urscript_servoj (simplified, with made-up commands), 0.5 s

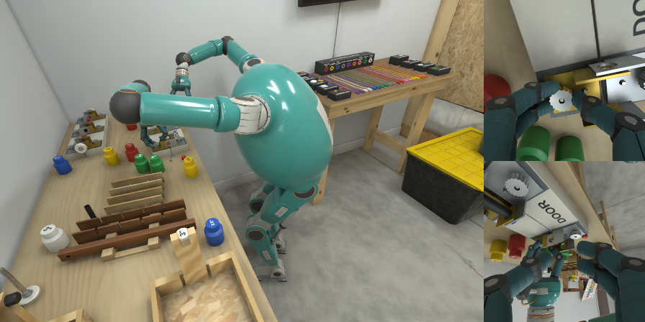R joints 110 87 -74 123 -51 49 51, 423 -85 1003, 1 71 -71, -100 0 0, 27, tips 0 -22 145, 12 22 147, -12 22 146. L joints 124 55 -90 103 -76 80 -94, 483 85 914, 0 0 -100, -97 -23 0, 13, tips 0 15 144, 12 -13 145, -12 -17 146. Torso joints 401. Base. Camera -39 946 1443, 15 -80 -57, -99 -13 -7
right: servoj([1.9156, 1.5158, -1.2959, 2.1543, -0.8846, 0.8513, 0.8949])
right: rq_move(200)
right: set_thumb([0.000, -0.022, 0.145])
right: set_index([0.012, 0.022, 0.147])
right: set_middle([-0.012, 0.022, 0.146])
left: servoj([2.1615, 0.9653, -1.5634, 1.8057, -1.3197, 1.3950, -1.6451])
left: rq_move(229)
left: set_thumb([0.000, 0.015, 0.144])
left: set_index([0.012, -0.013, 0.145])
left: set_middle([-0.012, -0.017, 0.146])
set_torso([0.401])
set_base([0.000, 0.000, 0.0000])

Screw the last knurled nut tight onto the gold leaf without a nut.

right: set_thumb([0.000, -0.023, 0.145])
left: servoj([2.1707, 0.9726, -1.5715, 1.7976, -1.3050, 1.3856, -1.3580])
left: rq_move(215)
left: set_thumb([0.000, 0.018, 0.144])
left: set_index([0.012, -0.016, 0.145])
left: set_middle([-0.012, -0.020, 0.146])
set_base([0.000, 0.000, -0.0004])
